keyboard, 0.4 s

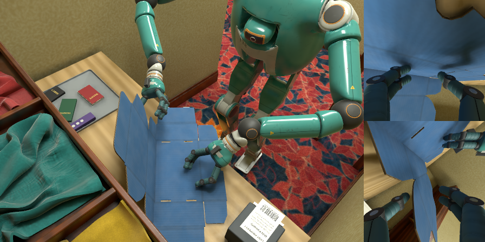R -90 793 665, -5 15 -99, 86 -50 -12, 59, tips 0 -39 145, 12 37 146, -12 37 146. L 62 884 497, -70 64 -32, 43 2 -90, 53, tips 0 35 145, 12 -35 146, -12 -34 146. Base. Camera 1669, 2 77 63, 100 -2 0

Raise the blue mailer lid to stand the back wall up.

R> d2 r1 w59 j1 L> z6
